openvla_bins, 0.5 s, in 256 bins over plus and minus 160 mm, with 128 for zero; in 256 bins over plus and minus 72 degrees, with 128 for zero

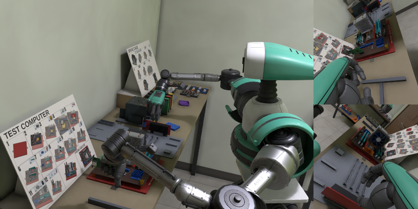R -1 67 1634, -14 95 30, -32 24 -92, 27, tips 15 26 125, 24 68 125, 6 68 126, -10 40 66, -22 39 59. L -125 246 1017, -9 93 35, 15 36 -92, 8, tips 17 -31 106, 18 -64 108, 6 -44 74, -10 -40 66, -22 -39 60. Base. Camera 1565, 10 -93 -35

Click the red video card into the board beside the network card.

140 136 140 128 128 127 73 128 128 128 128 128 128 128 128 128 128 128 128 128 128 128 128 128 128 128 128 128 22 128 128 128 128 128 128 128 128 128 128 128 128 128 128 128 128 128 128
